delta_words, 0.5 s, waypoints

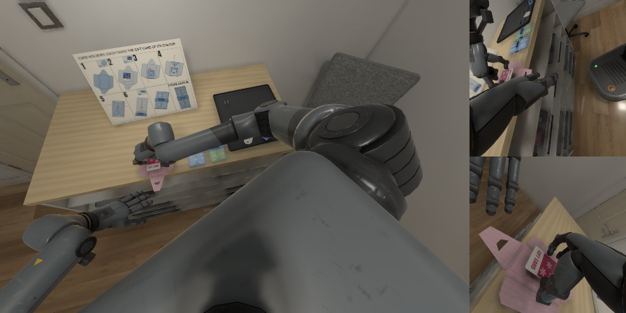R -344 641 309, -4 98 18, -99 -1 -15, 29, tips 17 16 108, 27 78 109, 6 45 63, -13 42 57. L -391 640 61, -23 96 -15, -56 -26 -79, 48, tips 71 -87 87, 34 -146 93, 6 -157 97, -22 -148 93. Base. Camera 1529, 0 89 45, 100 0 0

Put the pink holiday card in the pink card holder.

R left 3 down 5 near 2 tipaway 0 close 15t501504499i500495499m500500500r500499500 L right 1 close 1i500500500r500501500 B500500500
